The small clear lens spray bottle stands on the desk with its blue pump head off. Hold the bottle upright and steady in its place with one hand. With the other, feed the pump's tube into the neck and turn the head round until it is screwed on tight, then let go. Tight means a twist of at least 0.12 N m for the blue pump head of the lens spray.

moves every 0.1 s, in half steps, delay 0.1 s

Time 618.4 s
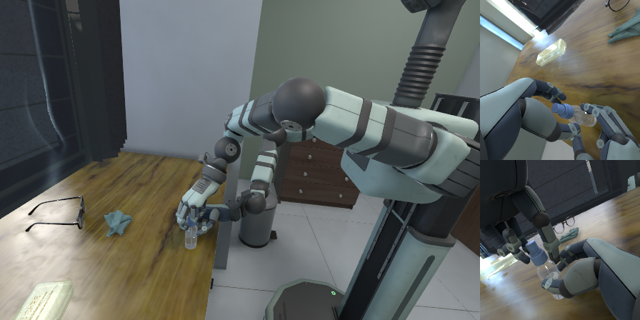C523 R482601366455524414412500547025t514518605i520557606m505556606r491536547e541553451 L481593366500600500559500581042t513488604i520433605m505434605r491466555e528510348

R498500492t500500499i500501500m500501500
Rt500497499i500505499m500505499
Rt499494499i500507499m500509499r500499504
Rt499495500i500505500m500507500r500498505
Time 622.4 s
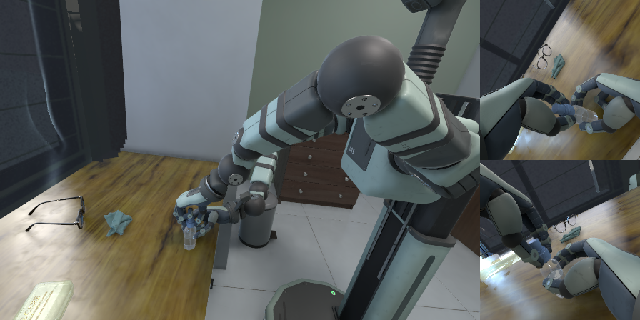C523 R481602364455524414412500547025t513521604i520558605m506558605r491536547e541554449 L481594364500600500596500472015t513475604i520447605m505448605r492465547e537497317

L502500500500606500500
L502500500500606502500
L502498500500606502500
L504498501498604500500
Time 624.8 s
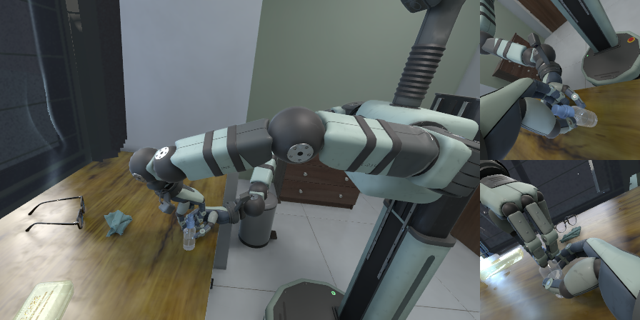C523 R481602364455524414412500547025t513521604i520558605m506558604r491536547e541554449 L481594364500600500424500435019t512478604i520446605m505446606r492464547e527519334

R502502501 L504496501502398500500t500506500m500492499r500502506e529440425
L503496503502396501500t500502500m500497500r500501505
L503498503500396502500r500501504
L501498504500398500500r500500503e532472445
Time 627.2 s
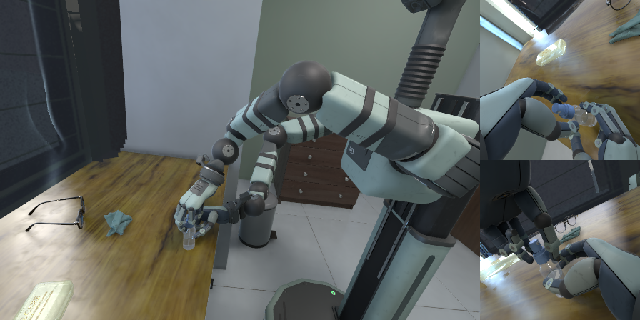C523 R481602364454524414412500547025t513521604i520559605m506558605r491536547e541554449 L480594365500600500559500581034t513484604i520438605m506437605r492466555e531503353

Lt500491500i500506500m500506500
Lt500502500i500505500m500505500
L502500500500502500500t500498499i499501499m500501499
L502500500500520500500t501491497i499504498m499504497r500500498e503488495
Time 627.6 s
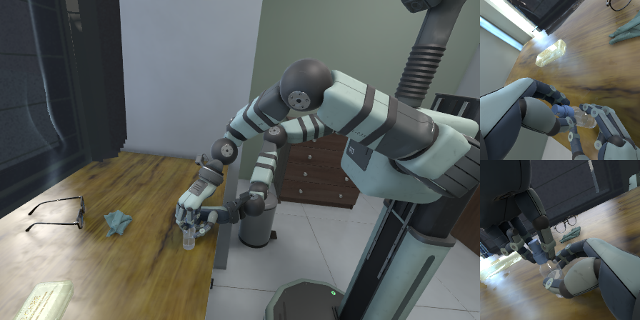C523 R481602364454524414412500547025t513521604i520559605m506558605r491536547e541554449 L480594364500600500559500581018t512477605i520447606m506446606r492466555e532502354

L502500500500544500500t502483495i499506498m499506497
Rt498516495i500492498m499493498 L502498500500570500500i499506498r500500497
L502498500500590500500i499507498m500507498
L502500500500602500500t500485496i499508498r500500498
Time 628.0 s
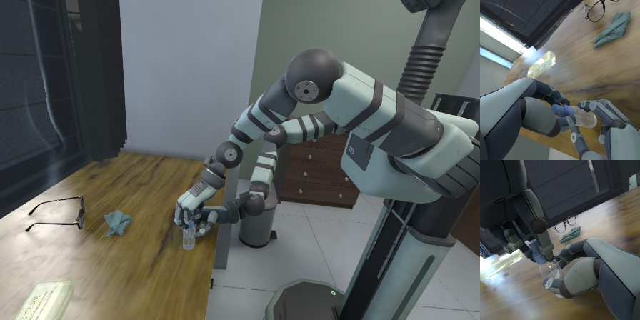C523 R481602364454524414412500547025t513521604i520559605m506558605r491536547e541554449 L480594365500600500580500560015t514475604i520448605m505447605r492466553e533497349

L502500500500604502500r500500498
L502500500500604502500r500500498
L502500500498604500500
L502500500498604500500t499485495r500500498e510520423
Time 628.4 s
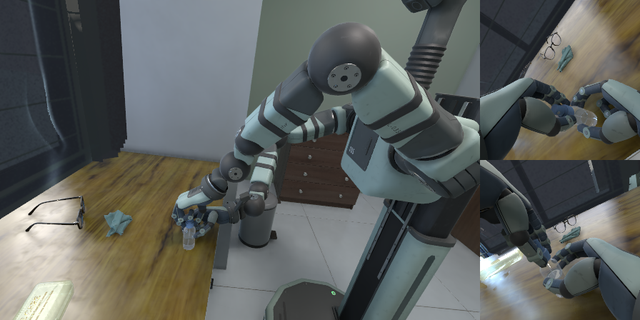C523 R481602364454524414412500547025t513521604i521559605m505559605r491536547e541554449 L480594365500600500600500491015t514475604i520449605m505448605r492466551e536491330

L502500500500604500500
R502502501500500500500 L501500498500604500500
L501500498500606500500i498508497r500499498
L502500500500606500500
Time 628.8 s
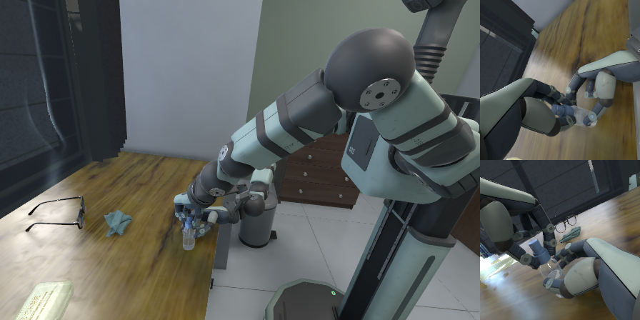C523 R481602364454524414412500547025t513521604i521559605m505558605r491536547e541554449 L480594365500600500567500425015t514475604i520448605m505447605r492466549e538495318

L502500500500606500500
L501500498498604500500
L501500498498604500500t498486495r500499500
L501500498498604499500
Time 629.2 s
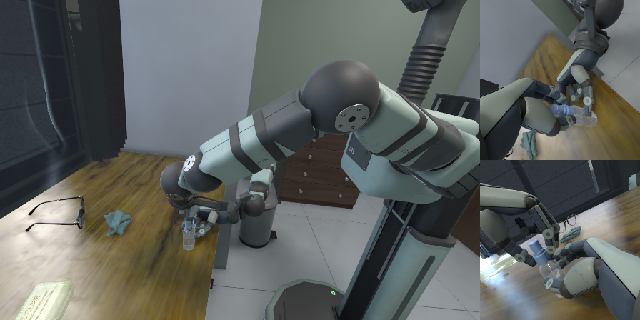C523 R481602364454524414412500547025t513521604i521559605m505558605r491536547e541554449 L480594364499600501497501400015t514475604i520448605m505447605r492465547e532505322

L501500498498602499500
L502500500498588500500e479584555
L502500500498570500500
L504498501498542500500
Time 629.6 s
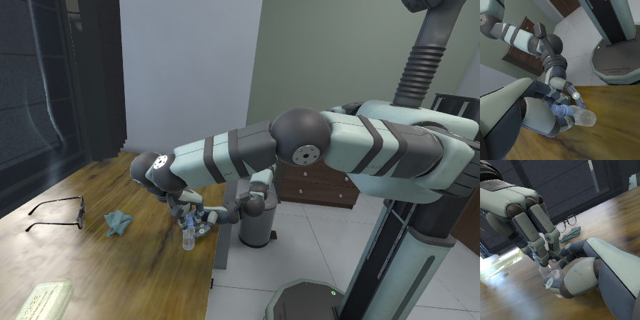C523 R481602364454524414412500547025t513521604i521559605m505559605r491536547e541554449 L480594364500600501432500427015t512475604i520448605m505446605r492464547e527521333

hold
hold
hold
Rt500522492i498488497m499489496 Lt500492498i499505499m500505498
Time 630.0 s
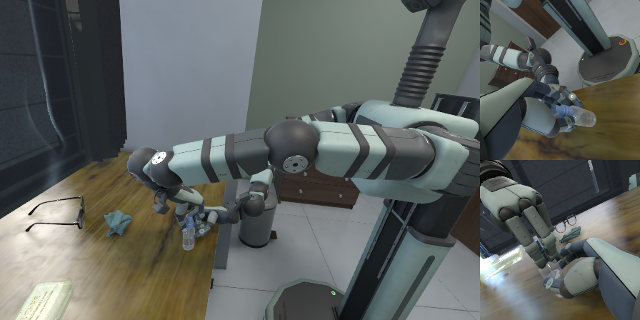C523 R481602364454524414412500547025t513521604i521559605m505559605r491536547e541554449 L480594364500600500419500441015t511475604i520448605m505446605r492464547e526526337

Rt501528489i497485496m499486495 L502498501t500499500i500501500m500501500
Rt501528488i497485495m499486494 Lt500501500i500499500m500499500
Rt501530488i497483495m500484494
Lt500501500i500499500m500499500
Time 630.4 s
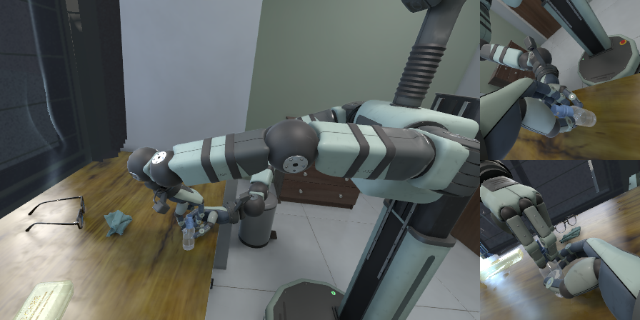C523 R481602364454524414412500547023t513522604i520559605m505558605r491536547e541554449 L480594364500600500419500441017t512476604i520447606m505445606r492464547e526526337

Ri498483495
Lt500504500i500496500m500496500
Lt500508500i500490499m500491499r500501503
Lt501507500i500490499r500501504
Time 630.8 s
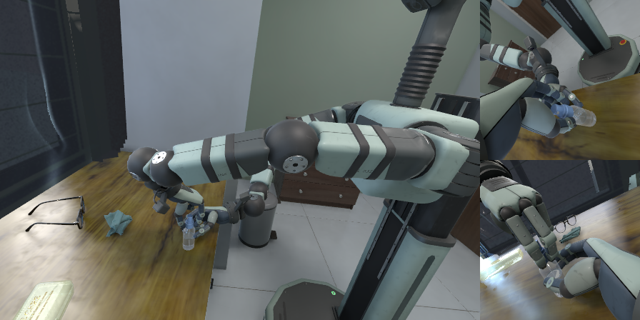C523 R481602364454524414412500547023t513522604i521558605m506558605r491536547e541554449 L480594364500600500419500441021t511477604i520445606m505443606r492464547e526526337

Li500494500m500496500r500501505
Li500499500r500501505
Lr500501504
Li500501500
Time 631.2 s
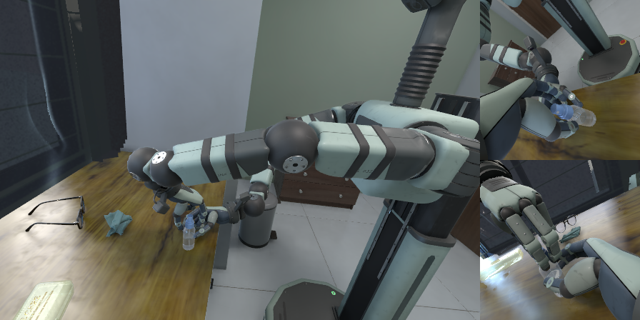C523 R481602364454524414412500547023t513522604i521558605m506558605r491536547e541554449 L480594364500600500419500441035t512484604i520436605m505436605r492466552e526526337

hold
L504498501500492500500
L504498501500470500500
L504498501500444500500
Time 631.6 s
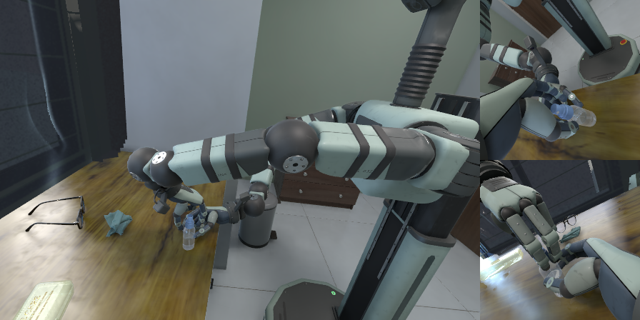C523 R481602364454524414412500547023t513522604i521558605m506558605r491536547e541554449 L480594364500600500421500439035t512484604i520437605m505436605r492466555e526525337

L502496501500420500500
L502496501502404500500
L502498501502398500500
L503498503502398501500e531436449
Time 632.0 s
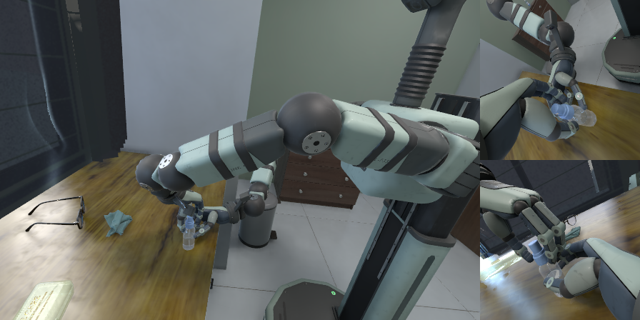C523 R481602364454524414412500547023t513522604i521558605m506558605r491536547e541554449 L480594364500600500463500407035t512484604i520437605m505436605r492466555e529512327

R502504501 L503498503500396502500
L503498503500396500500
L500500502500398500500
L499500502500398500500
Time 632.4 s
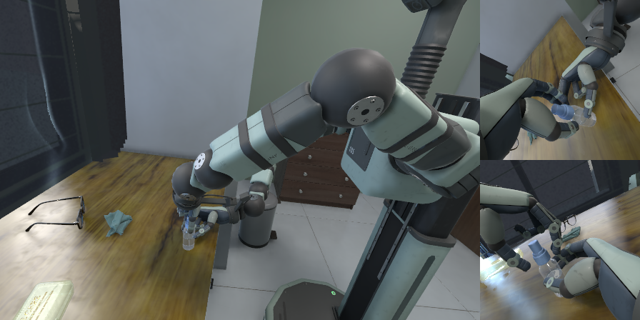C523 R481602364454524414412500547023t513522604i521558605m506558605r491536547e541554449 L481594364500600500527500404035t512484604i520437605m505436605r492466555e536499318

Rt502530488 L499498502500398502500e507478513
L501498504500396502500
L500498502500396502500
L499498502500398500500
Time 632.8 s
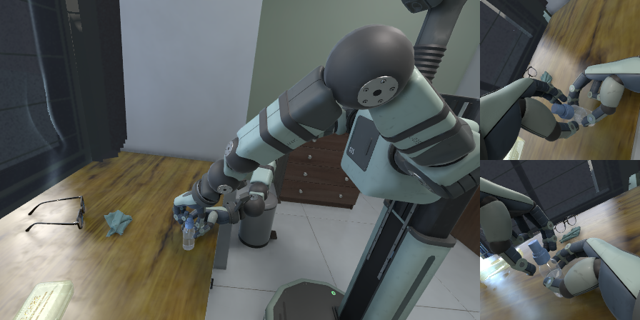C523 R481602364454524414412500547023t513522604i521558605m506558605r491536547e541554449 L480594364500600500590500456035t512484604i520437605m505436605r492466555e538493321

L499500502500398500500
L498500500500396500500
L498500500500394500500
L500500502500400500500
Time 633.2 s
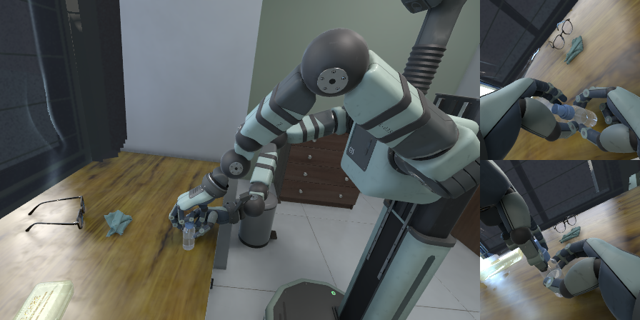C523 R481602364454524414412500547023t513522604i521558605m506558605r491536547e541554449 L480594364500600500596500528035t512484604i520437605m505436605r492466555e534493339

L502500501500418500500
L502500501500442500500
L502500500500470500500
hold
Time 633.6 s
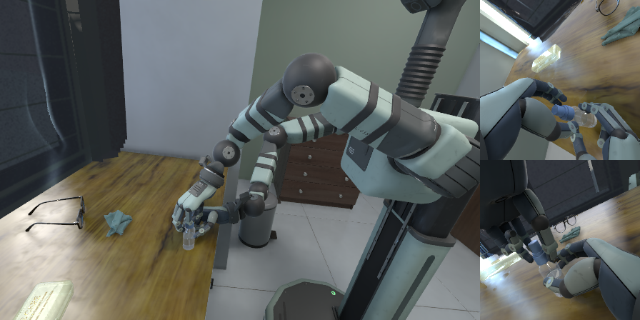C523 R481602364454524414412500547023t513522604i521558605m506557605r491536547e541554449 L480594364500600500564500577035t512484604i520437605m505436605r492466555e532501354

hold
Lm500501500
Lt500496501i500504501m500505500
L500498500t500493501i500507501m500508500
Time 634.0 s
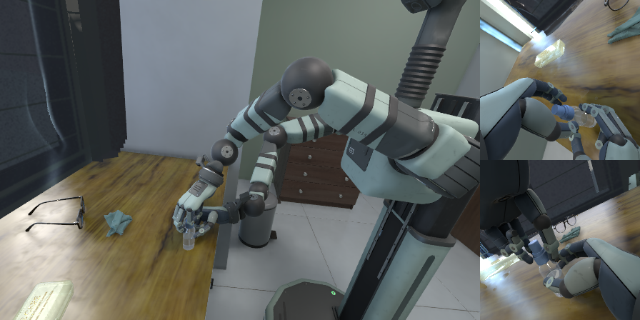C523 R481602364454524414412500547023t513522604i521558605m506557605r491536547e541554449 L480594364500600500561500580035t512484604i520437605m505436605r492466555e532501355

Lt500490500i500510500m500510500
Lt500495500i500507500m500506500
Lt500495500i500506500m500505500
Lt501494498i499503498m500502498
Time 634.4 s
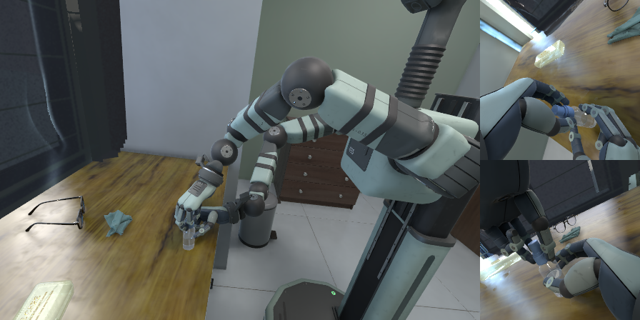C523 R481602364454524414412500547023t513522604i521558605m506557605r491536547e541554449 L480594364500600500561500579019t512477605i520446606m505446606r492466555e532501355

Lt502482494i499508497m500508496r500500498
Lt503472487i498513494m500513493
L501498498t503472488r500500497
Lt502481493i498509497m499509496
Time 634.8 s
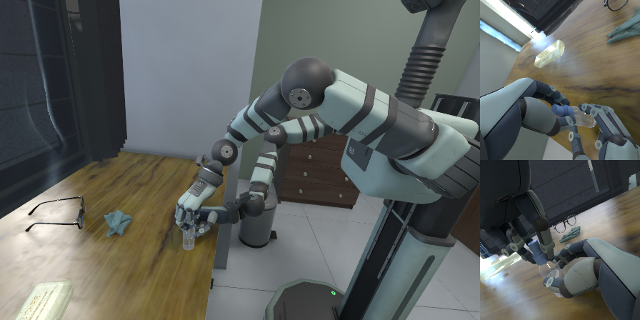C523 R481602364454524414412500547023t513522604i521558605m506557605r491536547e541554449 L480594364500600500561500579015t513475604i520448605m505447605r492466554e532501355

Lm499510496r500500498
Lr500500498
Lr500500498
L502500500500502500500
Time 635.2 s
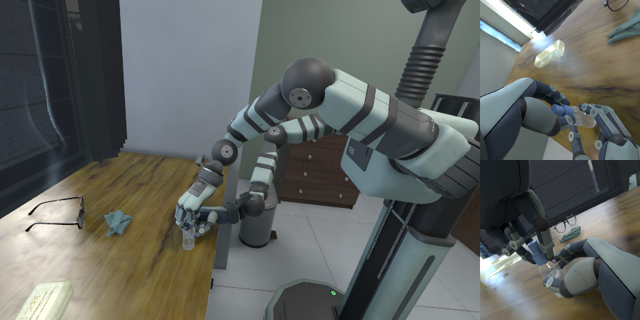C523 R481602364454524414412500547023t513522604i521558605m506557605r491536547e541554449 L480594364500600500561500579014t513475604i520449605m505447605r492466551e532501355

L502500500500522500500m500509496r500500498
L502500500500550500500
L501500498500578500500t501478491i498510496m500511495r500499498e505468431
Rt503530487 L501500498500600500500t501475489i498512495m500512494
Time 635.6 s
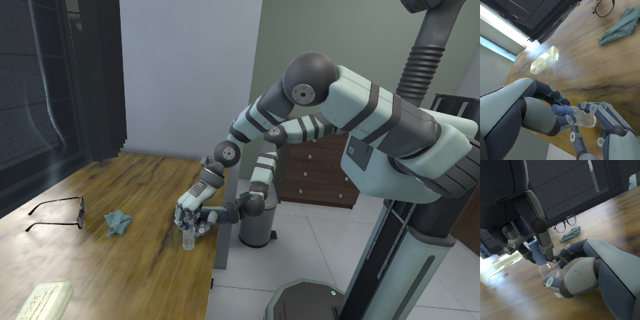C523 R481602364454524414412500547023t513522604i521558605m506557605r491536547e541554449 L480594364500600500574500568014t514475604i520449605m505447605r492466549e532499351

L501500498500612502500t501472487i498513495m500513494
L503500497500614502500r500499499
L504500499498612500500
L502500500498614500500r500499499
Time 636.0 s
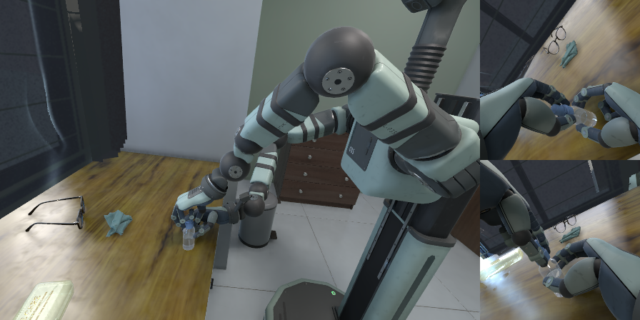C523 R481602364454524414412500547023t514522604i521558605m506557605r491536547e541554449 L480595364500600500600500509013t514474604i520449605m505448604r492465548e536492331

L502500500500614500500
L502500500500614502500
L502500500500610502500
L502500500500604500500
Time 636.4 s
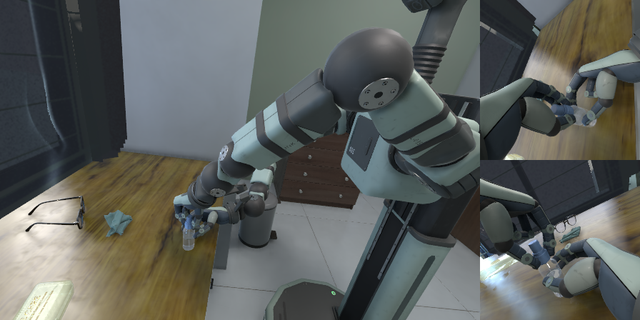C523 R481602364454524414412500547023t514522604i521558605m506557605r491536547e541554449 L480595364500600500568500427013t514474604i520449605m505447605r492464547e538495318

L502498500500592500500
L502500500500580500500
L502500500498572500500
L502498501498568500500t499474488
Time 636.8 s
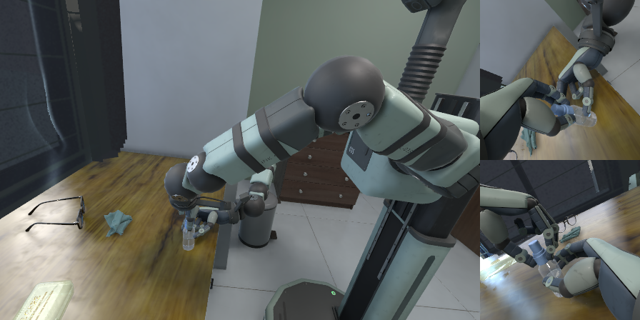C523 R481602364454524414412500547023t514522604i521558605m506557605r491536547e541554449 L480595364500600501508501400013t514474604i520448605m505447605r492464546e533503321

L502500501498568500500
Rt501530487 L502500501500568500500
L502500500500568498500
L502498500498566499500
